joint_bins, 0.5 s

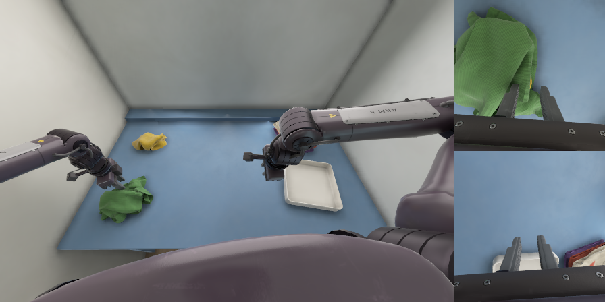R joints 106 56 -115 136 -73 -19 84, 389 -201 183, 29 -3 -95, 95 -12 30, 25. L joints 92 60 -120 84 -62 4 38, 481 406 65, 0 0 -100, 97 25 0, 33. Torso joints 788. Base. Camera 128 -11 690, 59 -9 -80, -16 -99 0

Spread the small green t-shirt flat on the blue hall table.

128 128 128 128 128 128 128 57 128 128 128 127 128 129 127 42 128 128 128 128
